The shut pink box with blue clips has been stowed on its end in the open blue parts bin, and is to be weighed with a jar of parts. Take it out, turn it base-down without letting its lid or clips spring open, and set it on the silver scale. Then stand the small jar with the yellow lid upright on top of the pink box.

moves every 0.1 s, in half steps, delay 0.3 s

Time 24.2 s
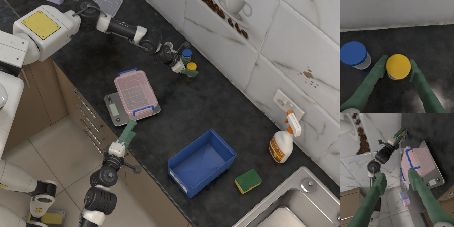C560 R484861443533524591492597477048e431866305 L550907547562574526538500408040e434824548

L500446500
L500444500
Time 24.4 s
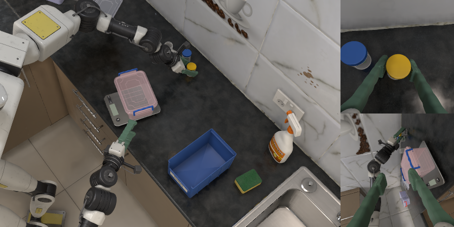C560 R484861444533524591492597477048e431866305 L550906547562574526538500408040e433823549

L500450500e499474506
L500464500
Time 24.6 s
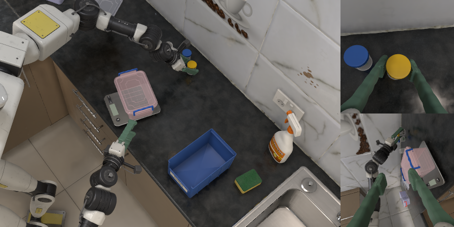C560 R484861444533524591492597477048e431866305 L550900547562574526539500408040e433820550

L500484500
hold
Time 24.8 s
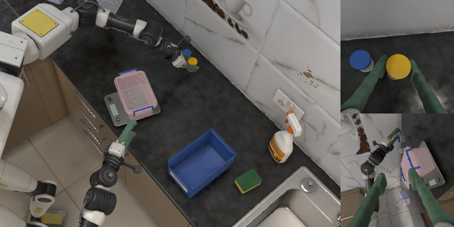C560 R484861443533524591492597477048e431866305 L550894547562574526538500408040e432818551

hold
L500500500
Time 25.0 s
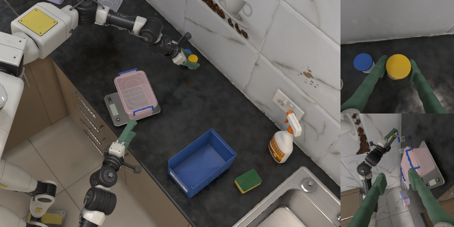C560 R484861443533524591492597477048e431866305 L550891547562574526538500408040e433817551

L498484499500504500500
L496456495501514503500
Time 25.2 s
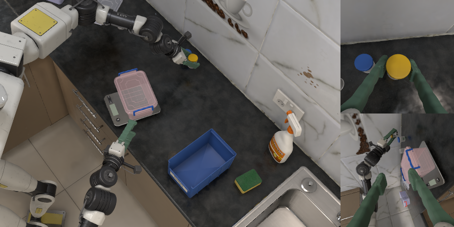C560 R484861444533524591492597477048e431866305 L550891547562574526538500408040e433817551

L489432491500524504500
L482414488497532505500
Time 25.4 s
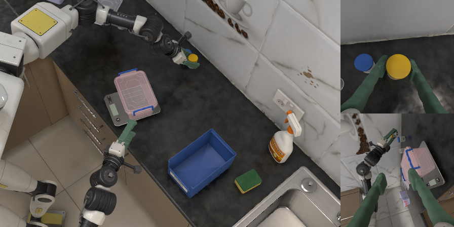C560 R484861444533524591492597477048e431866305 L550890547562574525537500407040e432816551

L469416478498536504500
L451432464500536504500
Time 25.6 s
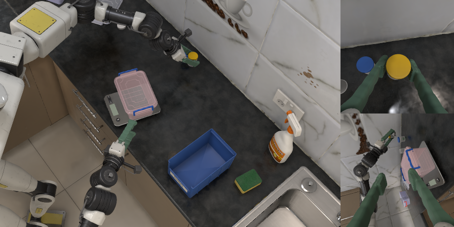C560 R484861444533524591492597477048e431866305 L549882546563575520529501404040e430813553

L434454450499534502500
L424476440498532499500
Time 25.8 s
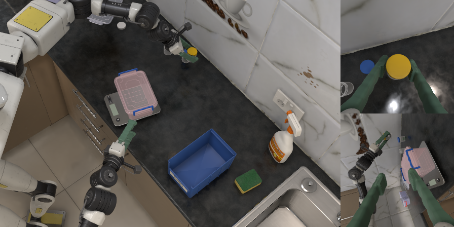C560 R484861443533524591492597477048e431866305 L546873544564576511516500401040e425809556

L417492436498530499500
L413498434497528501500
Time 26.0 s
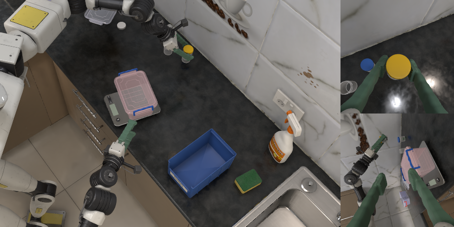C560 R484861443533524591492597477048e431866305 L539867539564577503503501400040e419807560

L414500432498528499500
L414500432498528499500
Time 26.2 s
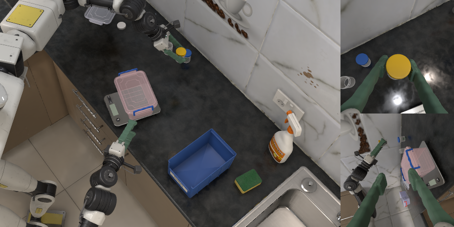C560 R484861444533524591492597477048e431866305 L530866532565576495492501400040e412807563

L414498432498528499500
L413498434498528499500
